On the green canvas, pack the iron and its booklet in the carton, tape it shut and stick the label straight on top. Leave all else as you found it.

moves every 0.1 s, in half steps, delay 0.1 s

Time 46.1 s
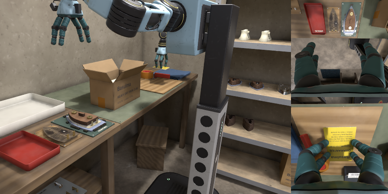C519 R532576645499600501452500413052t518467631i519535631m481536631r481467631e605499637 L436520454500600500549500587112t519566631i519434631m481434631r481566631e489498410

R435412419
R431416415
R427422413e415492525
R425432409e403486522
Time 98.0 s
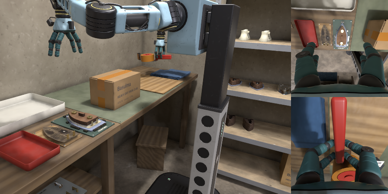C519 R533569689501600500459500409015t519484629i519515630m481516630r481485629e590494641 L419534483500600500547500588112t519565631i519434631m481435631r481566631e468502428

hold
R500536500502500506500
R498578502502502512500
R498610504501502514500
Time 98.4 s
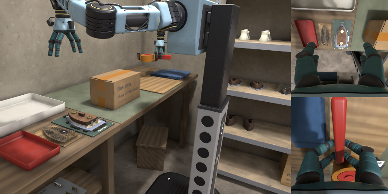C519 R533571689500600500459500409015t519484629i519515630m481516630r481485629e589494641 L419534483500600500547500588112t519565631i519434631m481435631r481566631e468502428

R498620506501502516500
R500624506501502516500m500464475
R500618506501502514500
R500592502
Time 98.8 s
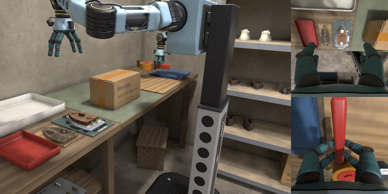C519 R532591690493600499458497409015t519484629i519515630m481516630r481484629e584500642 L419535483500600500547500588112t519565631i519434631m481435631r481566631e468502428

R502564500502500508500
R502544498
R502534498
R502522498
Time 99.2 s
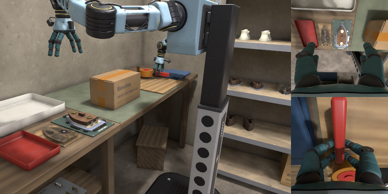C519 R531604691490599499458495409015t519484629i519515630m481516630r481484629e578507641 L419535483500600500547500588112t519565631i519434631m481435631r481566631e468502428

hold
R500502496502500502500
R500502498
hold
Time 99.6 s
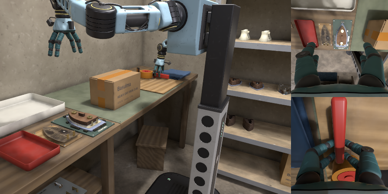C519 R532607691489599500458495409015t519484629i519515630m481516630r481484629e577509641 L419535483500600500547500588112t519565631i519434631m481435631r481566631e468502428

hold
R500504498500500500500t500511496i500480491m500479490r500520491
Rt500499500i500499500m500499500r500499500
Rt500498500i500502500m500502500r500498500
R502504498500500500500t500496500i500504500m500504500r500497500
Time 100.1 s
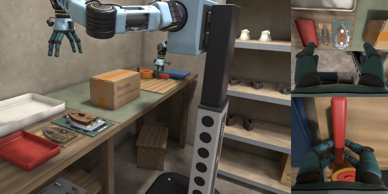C519 R531607691489599500458496409017t519483629i519516630m481516630r481483630e577509641 L419535483500600500547500588112t519565631i519434631m481435631r481566631e468502428

R502502498t500490501i500512500m500512500r500490500
R502488498t499486501i500514500m500513500r500487500
R502446498t499491501i500510501r500490501
R504410492502496496500
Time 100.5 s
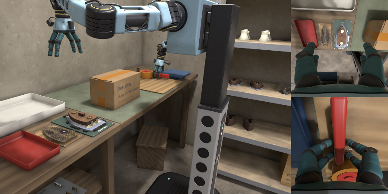C519 R531607691489599500458496409037t519473630i519526630m481526631r481474630e577509641 L419535483500600500547500588112t519565631i519434631m481435631r481566631e468502428

R509416474509484484500m500502501
R516450457517470473500
R514486449525458465500
R508506448531452465500
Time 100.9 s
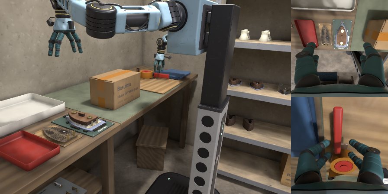C519 R533596688496600504465502406045t518469631i519531631m481531631r481469631e585502642 L420534483500600500547500588112t519565631i519434631m481435631r481566631e468502428

R498510454537450469500e508502498
R488506457541450476500
R475500463545450484500
R463494469546448492500
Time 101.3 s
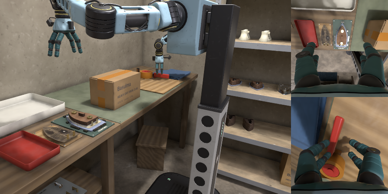C519 R533597680510596525495526404045t518469631i519531631m481531631r481469631e587501641 L419535483500600500547500588112t519565631i519434631m481435631r481566631e468502428

R451490472548448500500e500512498
R441488472548448506500
R431486471547448514500
R423484469547450520500
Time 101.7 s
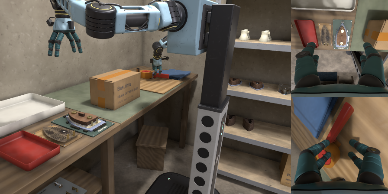C519 R527596677503587549520548414045t518469631i519531631m481531631r481469631e587502641 L419534483500600500547500588112t519565631i519434631m481435631r481566631e468501428

R419484465545450524500
R416484459543448528500
R414486451539446532500
R414488441535446533500
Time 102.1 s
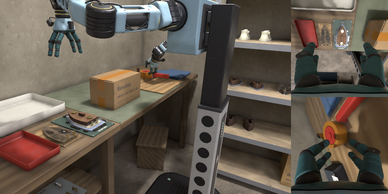C519 R512592671474568569536573442045t518469631i519531631m481531631r481469631e584505641 L419535483500600500547500588112t519565631i519434631m481435631r481566631e468501428

R417492429531446535500
R419494419529444535500
R426498407525442537500
R434500401519442535500
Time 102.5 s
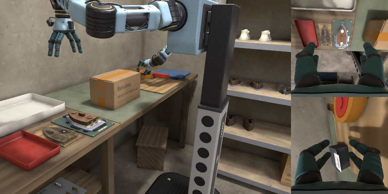C519 R497590660441546566534589468045t518469631i519531631m481531631r481469631e580510640 L419535483500600500547500588112t519565631i519434631m481435631r481566631e468501428

R457502426511458524500
R480502457
hold
R500500498502496502500
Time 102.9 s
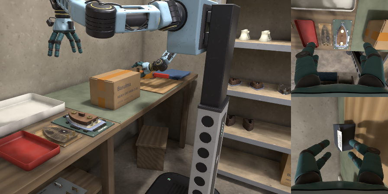C519 R487590646420531552526595483045t518469631i519531631m481531631r481469631e577515639 L419535483500600500547500588112t519565631i519434631m481435631r481566631e468501428

hold
hold
hold
R490510508504498506500t500504500i500495500m500494499r500505500
